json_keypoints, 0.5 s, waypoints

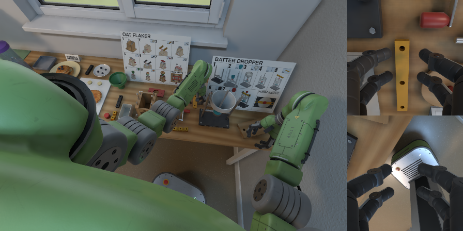R 461 -197 915, -17 12 -98, -58 -82 0, 33, tips 19 -25 147, 18 25 147, -18 24 147, -18 -25 147. L 604 148 794, 0 0 -100, -34 94 0, 35, tips 18 26 147, 18 -26 147, -18 -25 147, -18 26 146. Base. Head 27 62. Camera 91 29 1564, 42 21 -88, 46 -89 0
{"right": {"points": [481.5, -211.6, 1032.2, 476.4, -174.9, 915.0, 445.8, -218.3, 914.8], "thumb": [18.6, -24.7, 147.0], "index": [18.4, 24.5, 146.7], "middle": [-18.4, 24.5, 146.6], "ring": [-18.4, -24.6, 146.8]}, "left": {"points": [604.2, 147.6, 914.1, 594.6, 174.0, 794.2, 613.2, 122.1, 794.0], "thumb": [18.4, 25.6, 146.7], "index": [18.4, -25.6, 146.8], "middle": [-18.4, -25.5, 146.5], "ring": [-18.4, 25.8, 146.4]}, "base": [0.0, 0.0, 0.000], "head": [0.475, 1.082]}

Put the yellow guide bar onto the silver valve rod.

{"right": {"points": [481.6, -211.7, 1032.2, 476.5, -174.9, 915.0, 445.8, -218.5, 914.8], "index": [18.4, 24.1, 146.6], "middle": [-18.4, 24.5, 146.5], "ring": [-18.4, -24.7, 146.8]}, "left": {"points": [601.2, 145.6, 879.7, 591.4, 172.1, 759.8, 610.5, 120.0, 759.5], "thumb": [18.4, 25.8, 146.8], "index": [18.4, -25.6, 146.6], "middle": [-18.4, -25.8, 146.6], "ring": [-18.4, 26.1, 146.5]}}
